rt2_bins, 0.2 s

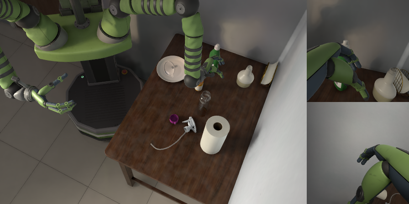R 570 -2 505, -20 97 15, 98 20 0, 118, tips 15 -28 141, 23 110 144, 6 110 144. L 337 735 161, -7 75 -66, 95 -16 -28, 62, tips 15 -2 145, 23 -79 144, 6 -79 144. Camera 1227 278 1487, -49 4 -87, 13 99 -3

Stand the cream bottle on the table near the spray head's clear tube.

0 128 128 128 128 128 128 0 128 128 128 128 128 128 128 128 128 127 163 126 128 118 131 120 128 128 128 128 128 128 128 128 128
